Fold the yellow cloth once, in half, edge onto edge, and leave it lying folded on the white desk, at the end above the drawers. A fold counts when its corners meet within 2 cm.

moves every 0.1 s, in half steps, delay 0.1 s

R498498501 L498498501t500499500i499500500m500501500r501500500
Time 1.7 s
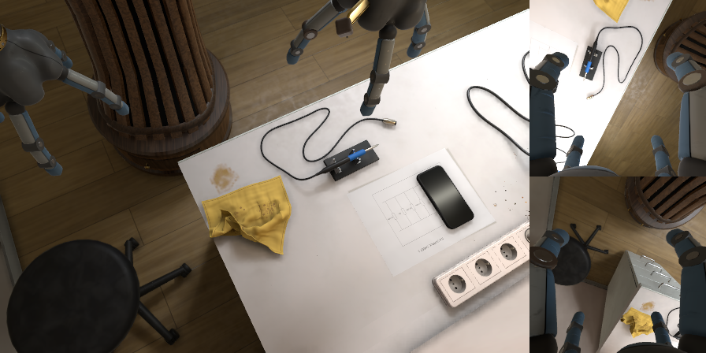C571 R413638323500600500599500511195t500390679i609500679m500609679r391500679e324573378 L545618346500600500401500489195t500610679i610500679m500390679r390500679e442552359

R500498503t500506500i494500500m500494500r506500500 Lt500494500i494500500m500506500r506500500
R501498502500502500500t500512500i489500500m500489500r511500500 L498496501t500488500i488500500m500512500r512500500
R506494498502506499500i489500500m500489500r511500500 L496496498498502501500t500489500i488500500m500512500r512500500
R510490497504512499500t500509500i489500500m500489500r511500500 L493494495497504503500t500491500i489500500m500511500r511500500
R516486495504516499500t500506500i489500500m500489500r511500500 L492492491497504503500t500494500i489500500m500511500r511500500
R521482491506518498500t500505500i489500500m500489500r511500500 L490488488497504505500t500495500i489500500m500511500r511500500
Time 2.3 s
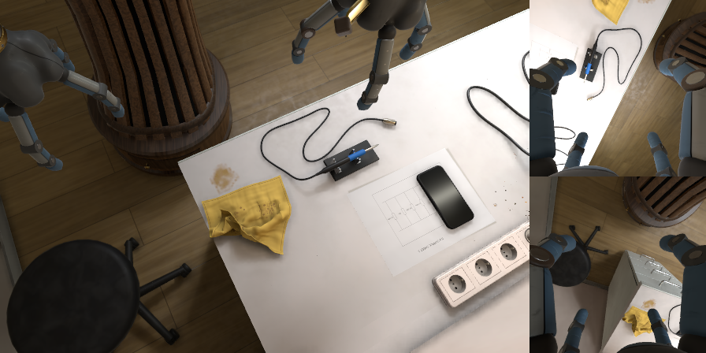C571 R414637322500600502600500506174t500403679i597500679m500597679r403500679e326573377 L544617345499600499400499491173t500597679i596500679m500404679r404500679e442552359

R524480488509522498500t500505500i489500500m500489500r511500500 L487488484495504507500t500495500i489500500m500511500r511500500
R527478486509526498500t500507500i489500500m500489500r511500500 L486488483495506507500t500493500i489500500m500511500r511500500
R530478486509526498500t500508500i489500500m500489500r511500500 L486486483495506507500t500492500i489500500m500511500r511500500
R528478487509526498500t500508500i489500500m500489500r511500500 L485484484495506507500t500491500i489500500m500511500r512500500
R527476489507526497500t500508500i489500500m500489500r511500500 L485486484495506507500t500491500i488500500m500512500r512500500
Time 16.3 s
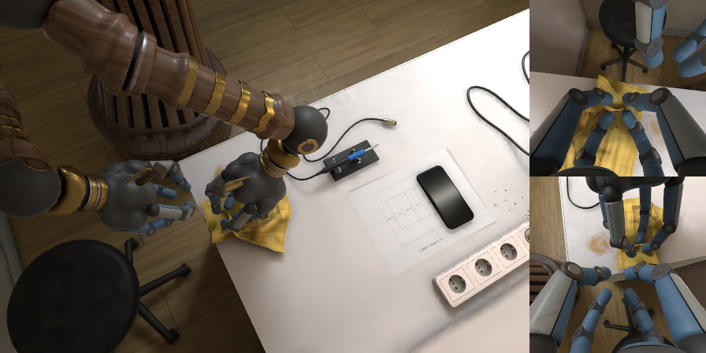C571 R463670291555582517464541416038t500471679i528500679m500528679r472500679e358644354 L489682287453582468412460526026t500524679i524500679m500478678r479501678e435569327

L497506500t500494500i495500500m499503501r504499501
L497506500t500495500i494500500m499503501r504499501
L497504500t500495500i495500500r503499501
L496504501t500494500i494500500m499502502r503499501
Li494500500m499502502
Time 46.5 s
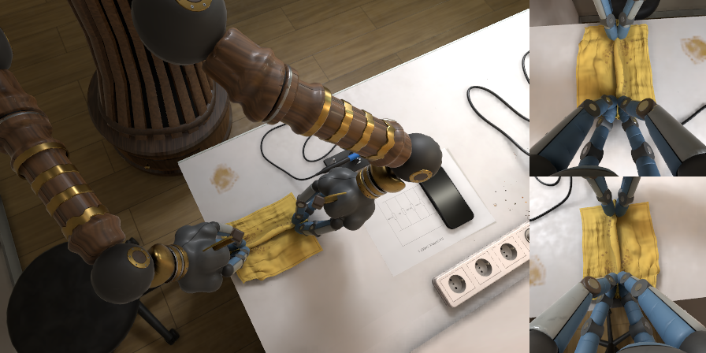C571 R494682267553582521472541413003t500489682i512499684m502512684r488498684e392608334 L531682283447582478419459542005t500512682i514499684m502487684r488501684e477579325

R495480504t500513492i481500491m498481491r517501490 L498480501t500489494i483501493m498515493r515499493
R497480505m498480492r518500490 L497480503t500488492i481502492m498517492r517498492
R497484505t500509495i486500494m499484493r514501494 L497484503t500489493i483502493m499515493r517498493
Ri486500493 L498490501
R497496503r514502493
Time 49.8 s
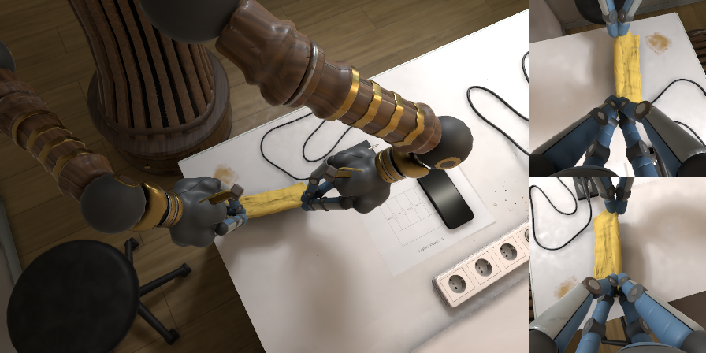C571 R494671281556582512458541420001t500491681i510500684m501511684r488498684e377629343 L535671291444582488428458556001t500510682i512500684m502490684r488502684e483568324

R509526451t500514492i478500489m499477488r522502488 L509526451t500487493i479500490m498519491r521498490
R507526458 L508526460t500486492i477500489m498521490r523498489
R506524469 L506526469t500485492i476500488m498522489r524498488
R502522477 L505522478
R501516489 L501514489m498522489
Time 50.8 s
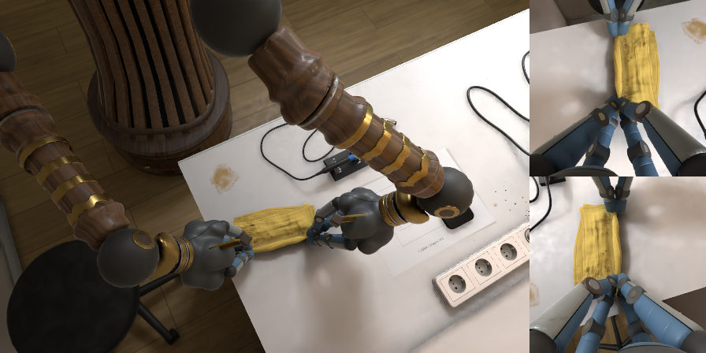C571 R497682266557582512457541419001t500491681i510501683m501511684r488498684e388615336 L538682275444582488428459556000t500510682i511501684m501490684r488502685e494577328

R500496503i485499493m499484492r515502492 L496498501
R503494503t500508495i487499494m499486493r513502493 L493496501t500492496i487500495m498512495r514498494
R504494505t500500497i496499496m499495495r505502494 L493494501t500499497i496499496m498504496r506498495
R504492505t500502497i496499495m499497496r506502495 L493492501t500497497i496499495m498504495r506498494
R504490505t500496498i505500497m500501494r501502495 L491490502t500504498i505500497m498495497r496498496
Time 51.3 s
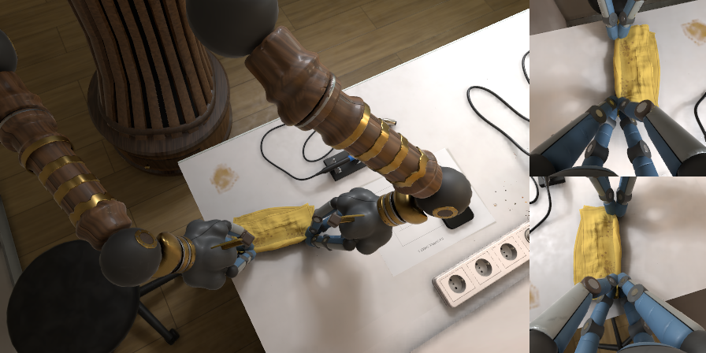C571 R498681266556582512457541419002t500490681i511500684m500512684r487498683e389614336 L537681275444582488428459556001t500510681i511500684m502489684r488502684e493577327

R504490505t500501499i498500496m500497495r505502496 L491490502t500499498i498500494m498501494r503498493
R503490503t500496499i502499497m499502494r500501495 L493490501t500505499i503500495m498496494r498499493
R500490503t500499500i499499498m499500496r502501496 L494490499t500501500i499500498m499499495r501499494
R497488503t500493500i505499499m499506496r496501496 L498490501t500507500i505500500m499493496r495499495
R493484501t500497500i502500499m499504498r498501498 L501486504i504500501m499493498
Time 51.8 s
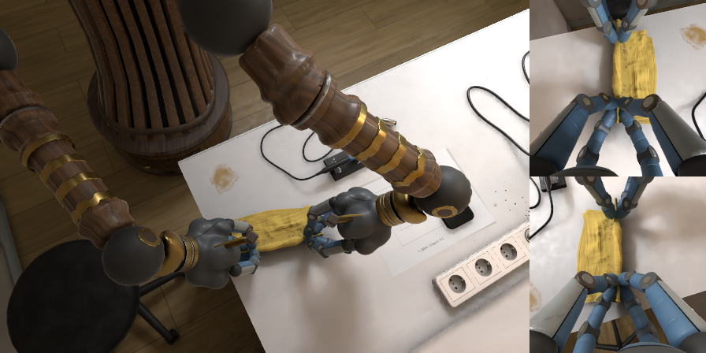C571 R500679266556582512457541419007t500488679i513500680m500514677r486500678e390613336 L536679275444582488428459556007t500513679i514500678m500486676r485500676e491576327

R487478500t500492500i507500500m499509499r491501499 L507478505t500510500i509500500m499488500r489499500
R483470501t500489500i511500500m500511502r488500502 L511470504t500513500i513500500m500488503r487500503
R479458499t500484500i516500500m500514503r484499503 L516458507t500516500i517500500m501486504r485501504
R475448497t500486500i516500500m501513503r486499503 L519446508r489501504
R475440497t500491500i511500500e482488484 L521438506
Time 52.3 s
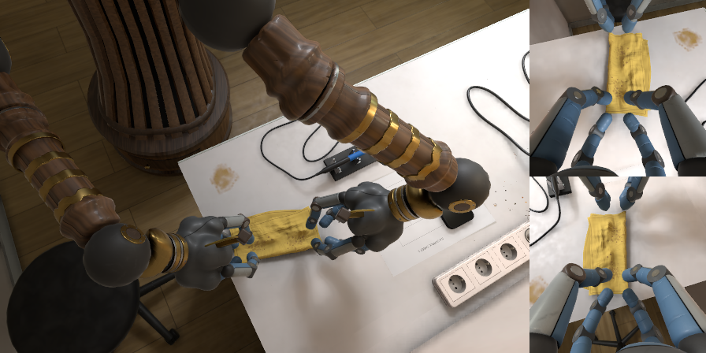C571 R496672265557582511457541419037t500472679i526500679m500528677r472500678e386615336 L540672276444582488427459556041t500530678i529500678m500470678r470500677e491573326

R475438497 L521438506m500497501
R476438496r498500500 L521438506
R477442498 L519442508e520472502
R480452498 L515452509
R484466500 L511464504
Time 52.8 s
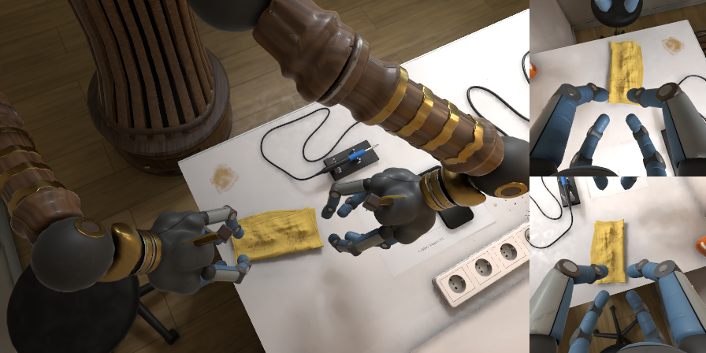C571 R490656264557582511457541419049t500466679i535500679m500534679r466500679e380615333 L546656277444582487427459556049t500534678i534500679m500466679r466500679e493564325

R491482502 L504482502
R496492501 L500492503
hold
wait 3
R498498501
L496496501
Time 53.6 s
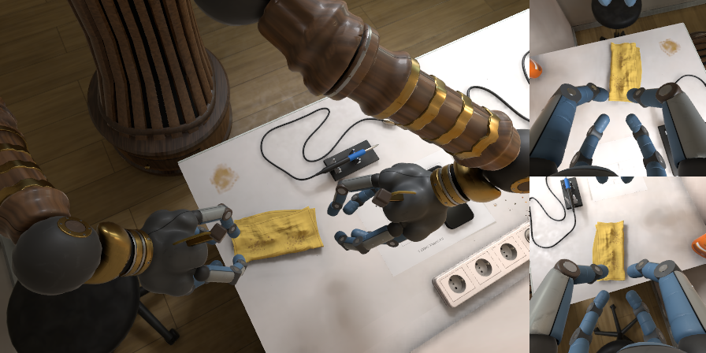C571 R489653264556582512457541419049t500466679i535500679m500534679r465500679e379614332 L547653278444582488428459556049t500534678i534500679m500466679r466500679e494562326

hold
L497496503
hold
hold
R498500504t500506500i494500500m500495500r506500500 L495500504500496500500t500506500i506500500m500494500r494500500
R498504507500498500500t500511500i489500500m500490500r511500500 L491502505500490500500t500512500i512500500m500488500r488500500
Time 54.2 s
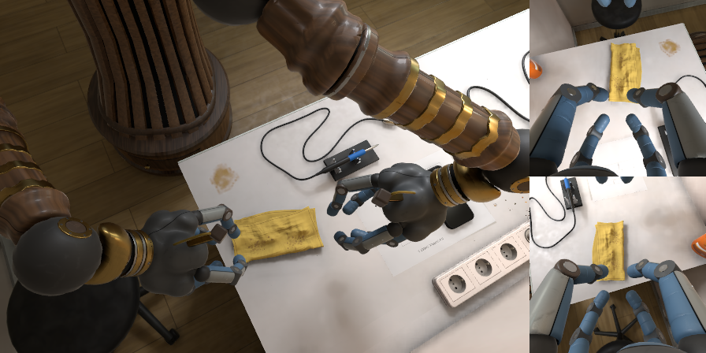C571 R489653264556582512457541419049t500466679i535500679m500534679r465500679e379614332 L547653277444582488428459556049t500534678i534500679m500466679r466500679e494562325

R499508511t500512500i488500500m500489500r512500500 L484506505500484500500t500516500i516500500m500484500r483500500
R499512514498496501500t500512500i487500500m500488500r513500500 L479508506500476500500t500513500i513500500m500487500
R498516517498494501500t500505500i494500500m500495500r506500500 L474512506499470498500e464494491
R500518518500494500500t500504500i494500500m500495500r506500500 L472514507499466498500i504500500m500496500e457488491
R500518518500494500500t500502499i497500498m500497499r504500498 L471516508500464500500e458488493
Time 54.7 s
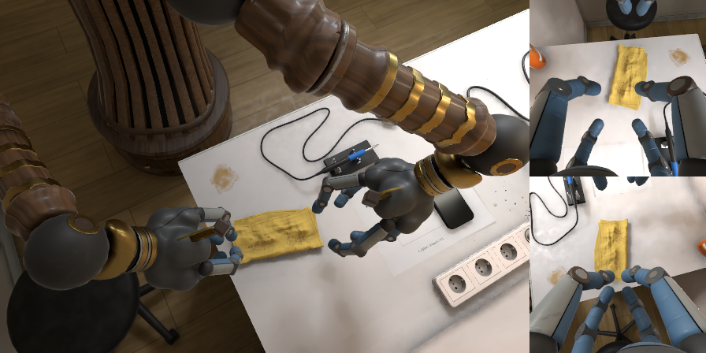C571 R489656266555582513460540418021t500481679i521500679m500522679r480500680e379615333 L543655278447582477419459542083t500552678i551500679m500449679r449500679e486560324

R500518518500494500500t500505498i492500496m500493497r508500496 L471516508500466500500
R498520520498494501500t500501499i498500499m500499499r502500499 L471516508500466500500
R498520520498494501500t500503498i496500498m500496498r504500498 L471518508502464499500
R500518518500494500500t500504498i493500497m500494497r507500497 L471516508502464499500
R501518520500494500500t500506497i490500495m500491495r510500495 L469516507500466500500
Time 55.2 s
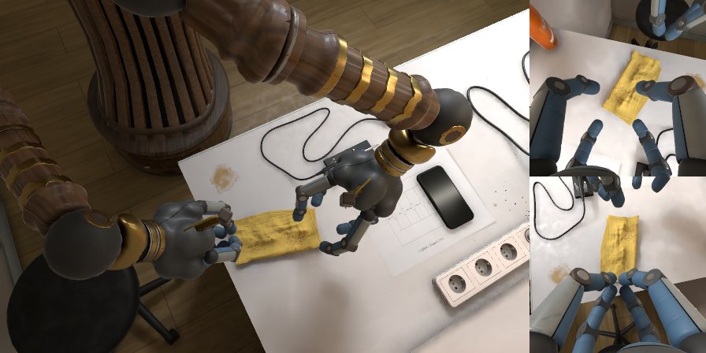C571 R489662271554583516464540416014t500484678i515500677m500517677r485500677e379618335 L536660279458582461409459512085t500552678i552500679m500448679r448500679e472556322

R499520521500494500500 L469514507500466500500e453486499
R500520518498494501500t500496503i507500504m500504504r493500504 L469514507500464500500e455484498
R500518518498494501500i507500504r493500504 L471516508500464500500
R500518518500494500500m500504503 L469516507502464499500
R500518518500494500500r497500501 L469514507500464497500
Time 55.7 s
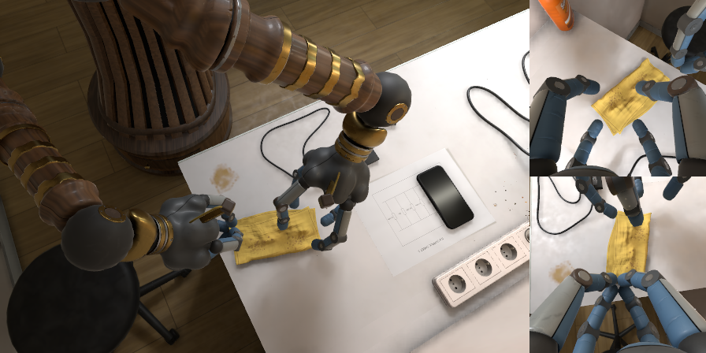C571 R490668276552583519469539413012t500484678i515500678m500516678r486500678e379621337 L529666280473582449411459481085t500552678i552500679m500448679r448500679e459553322

R498520520501494502500 L469516507500466497500
R498520520500496503500 L469518507500466500500e454492507
R500520518498496501500 L472516507500464500500e455488508
R500518518500494500500 L472514507500468500500e458490508
R500512516500494500500 L474510506502474499500
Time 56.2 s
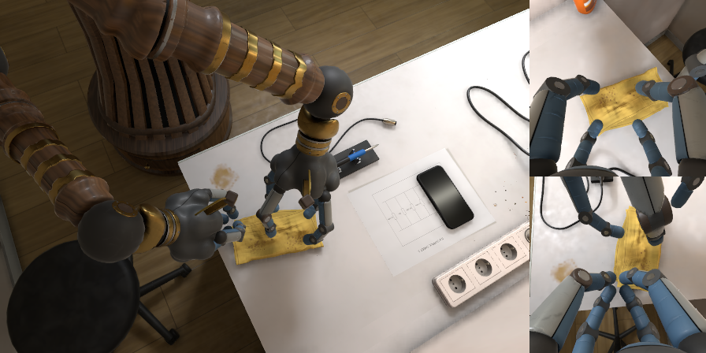C571 R490674280550584521473539412015t500483679i517500679m500518679r483500679e380623339 L522670281492582443422459452085t500552678i552500679m500448679r448500679e444549323

R498508510 L483506504500480497500
R498506507 L488504504499488498500
R498502504
hold
hold
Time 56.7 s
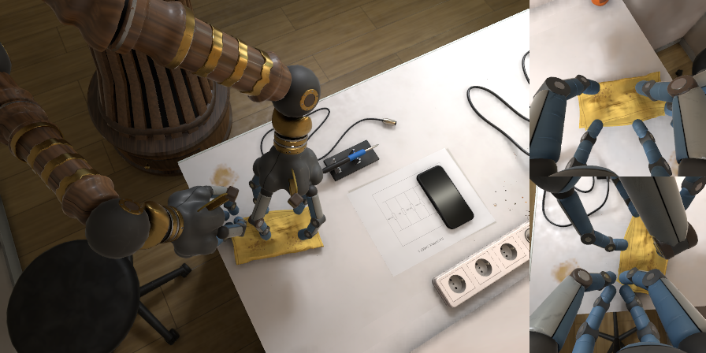C571 R490676283550584523475539411015t500483679i517500679m500518679r483500679e380624340 L518673282501582443430459441085t500552678i552500679m500448679r448500679e437548325

L498498501
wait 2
R498502501 L497502500
R498508501 L497508500
R498514501 L498514501
R498518501 L500520503
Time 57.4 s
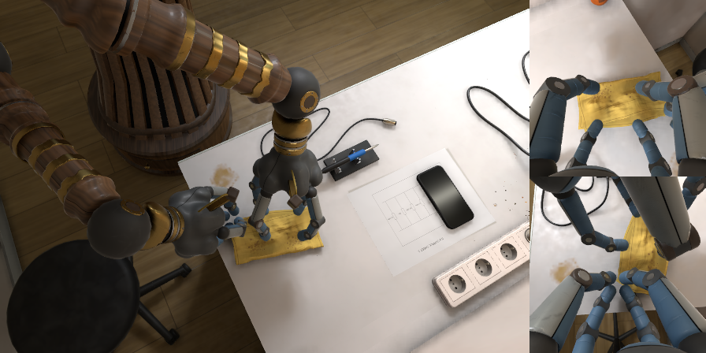C571 R490678283550584523475539411015t500483679i517500679m500518679r483500679e380624340 L518674282501582443430459441085t500552678i552500679m500448679r448500679e437549325

R497520503 L498522501
R497520503e504498499 L497520503e494534502
R498514501e503492495 L497514503e487538503
R498508501e505492493 L498510501r499500500e488534504
R500506503 L499506498500500500500m499498500e494522502
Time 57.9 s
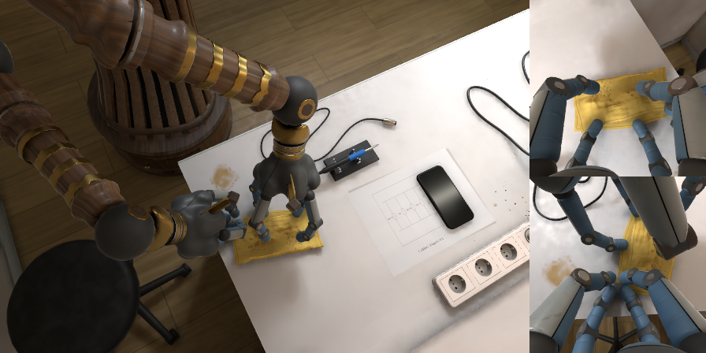C571 R490683283550584523475539411014t500483679i517500679m501517678r483499678e380624340 L518679282501582443430460441084t500552678i552500679m501449678r449501679e436556325

Rm499502501 Lt500502500i502500500m498495501r495499500
R501504504r498501501 L502502499m498494501r494498501
R502504509m498503502r497502502 L502502499t500503500i503500500m497492501r492498501
R502504512 L502502499t500503500i504500500m498490501r490498501
R503504513m498504503r496501502 L503500497i503500500m498489502r490497501
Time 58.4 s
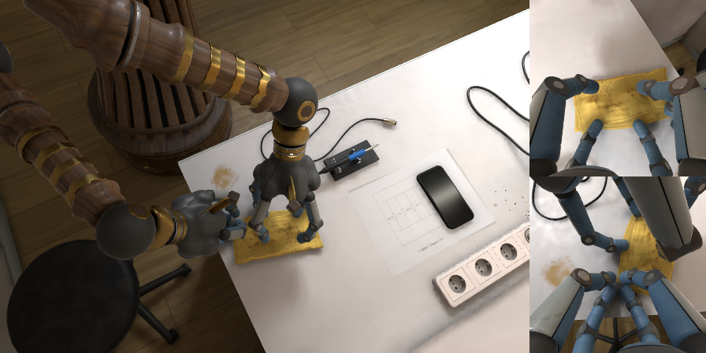C571 R490683283550584522475539411013t500483679i517500679m501515677r485500678e380624340 L518679281501582443430460441086t500554679i554500679m500449678r448501678e435558325

R503504513r495500503 L504500499t500504500i504500500m498486502r487498501
R503504513m497505503r494500503 L504502499m499486502r488498501
R502504512m497506503r493500503 L504502499t500505500i505500500m499483501r485498501
R502504512 L504502499t500503500i503500500m499484502r487498502
R503504513m497506503r493500503 L504502499t500504500i505500500m499482501r484498501
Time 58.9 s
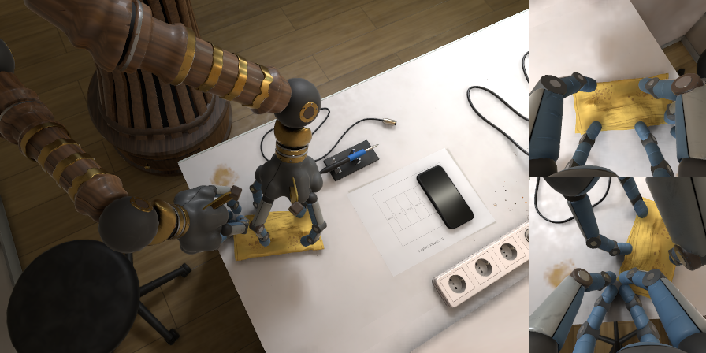C571 R491683285550584522475538411013t500483679i517500679m501515678r485501678e380625341 L519678280501582443430460441097t500560679i559500679m500443678r441500678e436557325

R503506510m497506503 Li503500500m499483501
R502506509m497506503r493499503 Lt500503500i503500500m500482501r485498501
R502506509m497507503 L501506502r486498501
Rr493499504
Lm499486502r487499502
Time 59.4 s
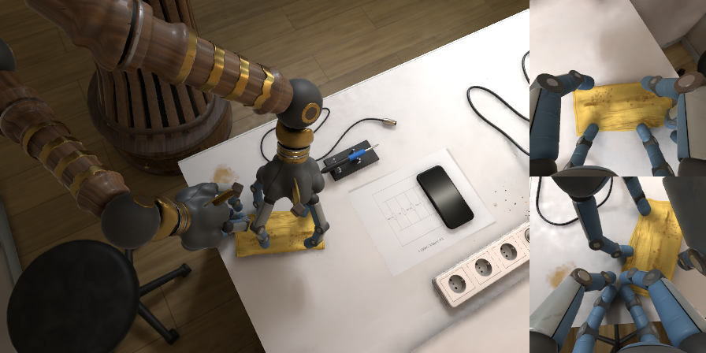C571 R492683286550584522475538411014t500483679i517500679m500516678r483500678e380626342 L520678280501582443430460441109t500564678i564500679m500435678r436500678e436557325

R499500506m497507503r493500504 L501502504r487499502
R499492506 L501496504
R498480504 L500486503
R493466501m498504502 L501476504m499491500r492499500
R485454497m500499500r502500499 L501464507m499496500r498500500
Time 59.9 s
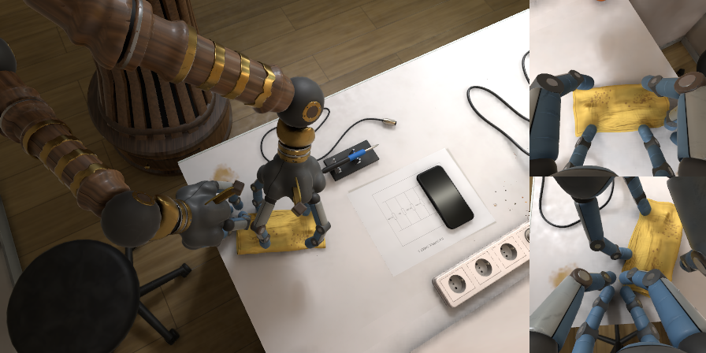C571 R492681287550584523475539411019t500483679i517500679m498522681r478500682e380626342 L520676280501582443430460441117t500564678i564500679m500427680r427499680e436556325

R475452492m502496498r505500497 L500454510500498500500m500508499r509501499
R466456487m502495498 L499452514m501512499r511501499
R458462483m502496498r504500498 L502454519m501511499e498468501
R455466483 L504458520e506470501
R459468484500498500500 L504462520m500503500e506472501
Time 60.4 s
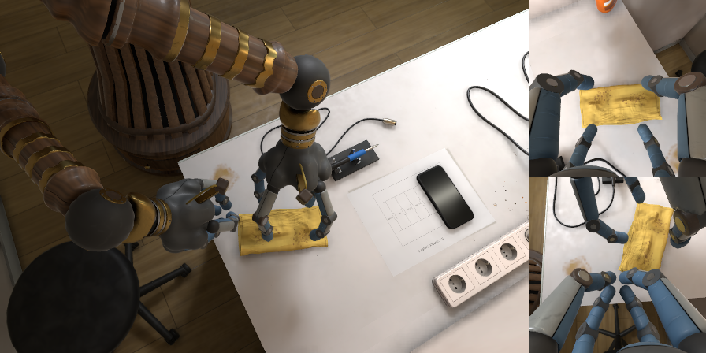C571 R485670284550584522475539411016t500483679i517500679m499519680r481500679e375626340 L521665283501582443431460440112t500564678i564500679m500433679r433500679e434548326

R463474486 L502466519
R467476488 L501468517
R475484492 L501478514
R483488495 L499486508
R492494499 L499494506
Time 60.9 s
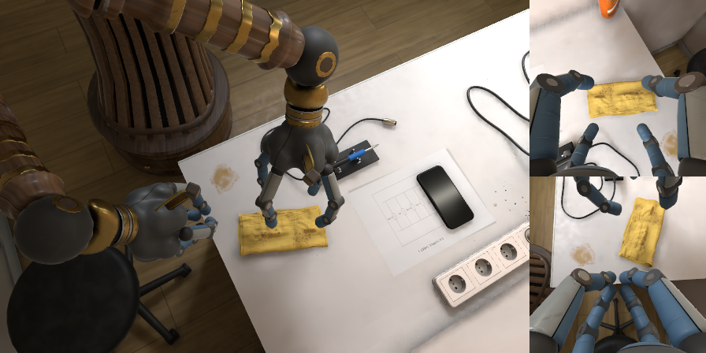C571 R476663280550584522475539411016t500483679i517500679m500518679r483500679e370626338 L522657287501582443431460440109t500564678i564500679m500435679r435500679e434541326

hold
hold
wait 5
R497496503t500495500i506500500m500505500r495500500 L501496502
R494492502t500489500i511500500m500510500r489500500 L501492502
R491488502t500484500i516500500m500516500r484500500 L501488502
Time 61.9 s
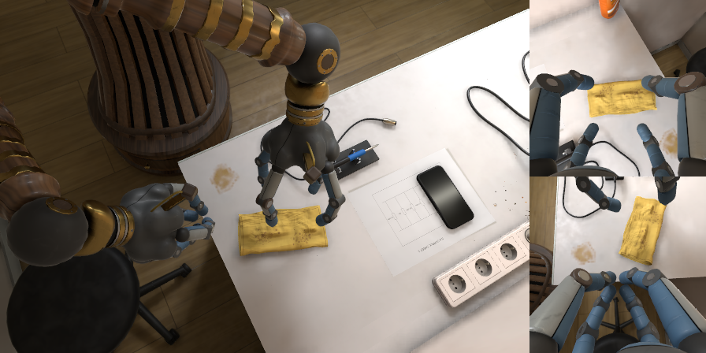C571 R475663279550584523475539411017t500482679i518500679m500518679r482500679e370626338 L522656288501582443431460440109t500564678i564500679m500435679r435500679e434541326

R488484502t500482500i518500500m500518500r481500500 L503484503
R485480504t500485500i517500500m500517500r483500500 L504480502
R484476505m500511500 L506476501
R483474504 L507474502
R483474504 L507474505
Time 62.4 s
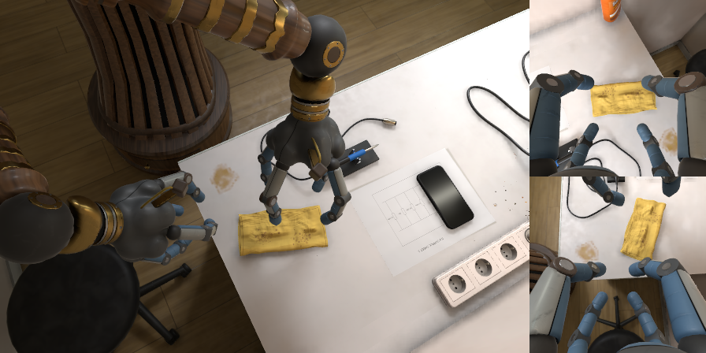C571 R472658280550584522475538411061t500459679i540500678m500540679r460500679e368626338 L524652288501582443431460440109t500564678i564500679m500435679r435500679e435538327

R481474505e487494490 L507474502
R481474505 L507474502
R483474504 L507474502e508482501
R484476505 L505474503e508482501
R485480504 L505478503
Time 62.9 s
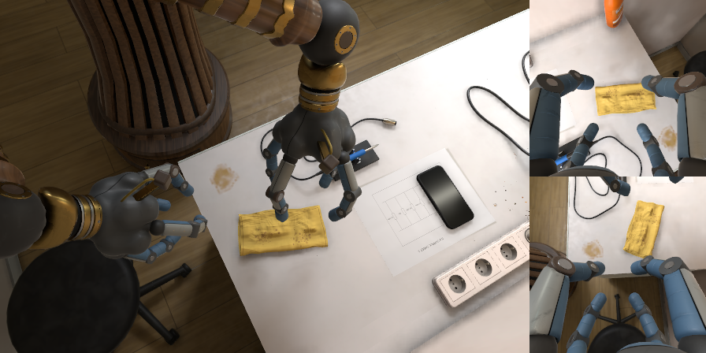C571 R467652280550584522475538411064t500458679i543500679m500542679r458500679e365626337 L526646288501582443431460440109t500564678i564500679m500435679r435500679e436533327

R487482503 L504482502
R491488502 L501488502
R494492502 L500492503
R497494503 L498494501
L498496501
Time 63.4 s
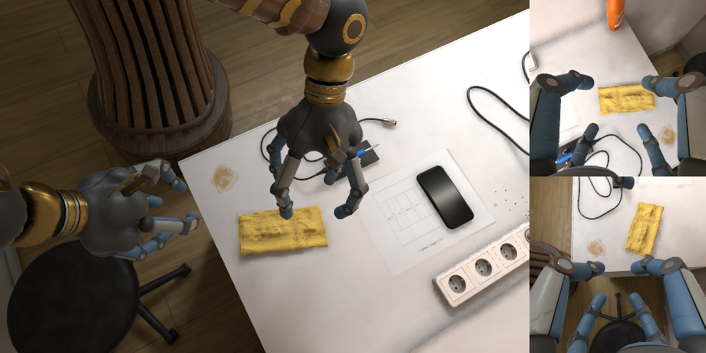C571 R465648280550584523475539411064t500458679i543500679m500542679r458500679e363626336 L527642288501582443431460440109t500564678i564500679m500435679r435500679e436530328

hold
hold
hold
hold
hold
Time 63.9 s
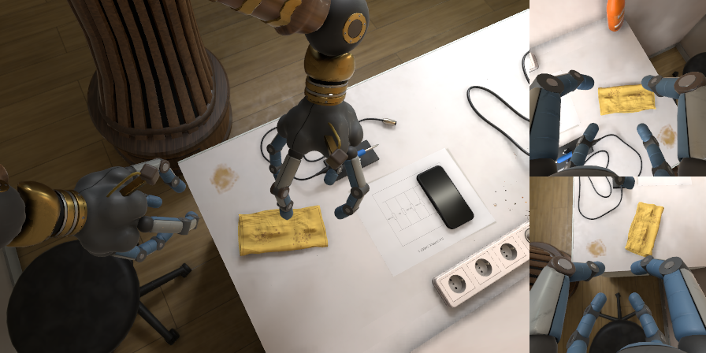C571 R465648280550584523475539411064t500458679i543500679m500542679r458500679e363626336 L527642288501582443431460440109t500564678i564500679m500435679r435500679e436530328

hold
hold
hold
hold
hold
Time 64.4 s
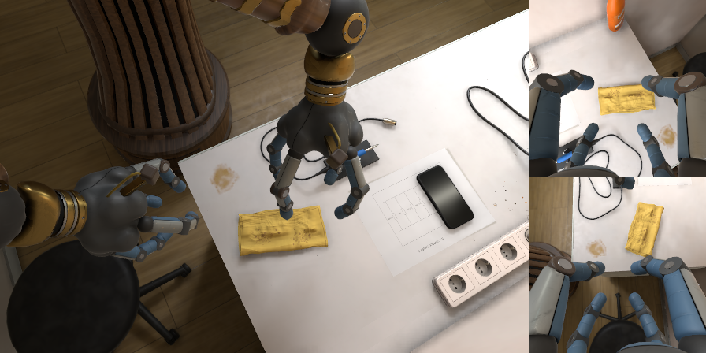C571 R465648280550584523475539411064t500458679i543500679m500542679r458500679e363626336 L527642288501582443431460440109t500564678i564500679m500435679r435500679e436530328

done
